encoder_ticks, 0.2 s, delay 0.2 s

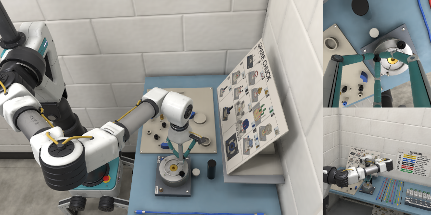R joints 104 50 -115 113 92 -74 -150, 546 -239 88, 0 0 -100, -87 -50 0, 14, tips 0 -14 198, 13 5 199, -11 7 199. Torso joints 410. Base. Camera 591 -821 1073, -10 64 -76, 99 5 -9
3234,2622,742,3329,3100,1207,343,14,0,-14,198,13,5,199,-11,7,199,410,0,0,2048

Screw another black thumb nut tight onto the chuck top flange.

3240,2621,733,3328,3102,1215,968,0,0,-7,195,-1,1,194,1,-3,194,411,0,0,2048
